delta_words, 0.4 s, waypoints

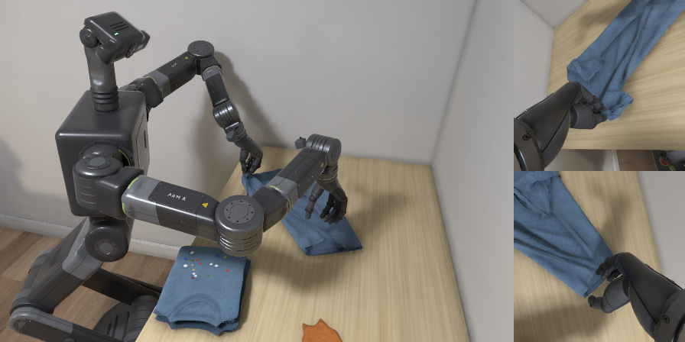R 162 684 845, -36 91 -19, 80 41 44, 46, tips 15 16 124, 21 77 125, 4 77 126, -12 78 122, -28 79 109. L -38 716 1120, -21 98 -2, -98 -21 -7, 0, tips 14 -40 125, 22 -53 126, 5 -50 125, -13 -47 121, -27 -48 110. Base. Camera 791, 0 54 84, 100 1 0

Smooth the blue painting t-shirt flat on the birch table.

R right 0 tipaway 0 open 1t500500500i500500500m500500500r500500500l500500500 L left 11 down 32 near 5 tipaway 0t506459478i497524489m500510494r500500500l500500500 B500500500
